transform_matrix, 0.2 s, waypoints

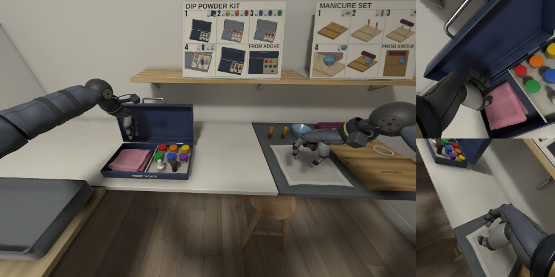R 466 -354 152, 0 0 -100, 88 48 0, 30, tips 15 24 124, 24 69 126, 7 69 126, -10 40 66, -21 39 59. L 682 285 133, -20 3 -98, -97 10 20, 22, tips 15 -28 125, 21 -66 126, 4 -65 125, -13 -66 121, -28 -67 109. Base. Head -4 36. Camera 138 -6 497, 80 -6 -59, -7 -100 0
right matrix: -0.482 0.876 -0.002 0.466 0.876 0.482 0.002 -0.354 0.003 0.000 -1.000 0.152; gripper: 0.030; thumb: 0.015 0.024 0.124; index: 0.024 0.069 0.126; middle: 0.007 0.069 0.126; ring: -0.010 0.040 0.066; little: -0.021 0.039 0.059
left matrix: -0.105 -0.975 -0.197 0.682 -0.994 0.102 0.028 0.285 -0.008 0.199 -0.980 0.133; gripper: 0.022; thumb: 0.015 -0.028 0.125; index: 0.021 -0.066 0.126; middle: 0.004 -0.065 0.125; ring: -0.013 -0.066 0.121; little: -0.028 -0.067 0.109
base: 0.000 0.000 0.000
head: -0.069 0.634

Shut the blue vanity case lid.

right matrix: -0.482 0.876 -0.001 0.466 0.876 0.482 0.002 -0.354 0.002 0.000 -1.000 0.152; middle: 0.007 0.070 0.126; little: -0.021 0.040 0.059
left matrix: -0.105 -0.993 -0.051 0.681 -0.995 0.104 0.010 0.266 -0.004 0.052 -0.999 0.178; middle: 0.004 -0.065 0.126; little: -0.028 -0.068 0.109
